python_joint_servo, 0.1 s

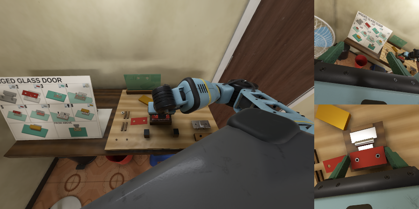R joints 86 44 -76 128 -131 104 102, 442 -201 933, 38 -18 -91, -43 -90 0, 89. L joints 134 144 -42 138 -43 74 5, 165 424 1288, 91 -19 -37, -15 -98 14, 110. Torso joints 452. Base. Head -27 48. Camera 157 -36 1365, 60 -30 -74, -45 -89 0
right.servo_j([1.509, 0.765, -1.325, 2.240, -2.278, 1.816, 1.780])
right.gripper.move(0.089)
left.servo_j([2.332, 2.520, -0.732, 2.416, -0.743, 1.288, 0.094])
left.gripper.move(0.110)
torso.move(0.452)
base.move(0.000, 0.000, 0.000)
head.move(-0.470, 0.836)

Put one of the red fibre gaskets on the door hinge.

right.servo_j([1.514, 0.765, -1.319, 2.243, -2.269, 1.823, 1.779])
right.gripper.move(0.086)
head.move(-0.468, 0.836)
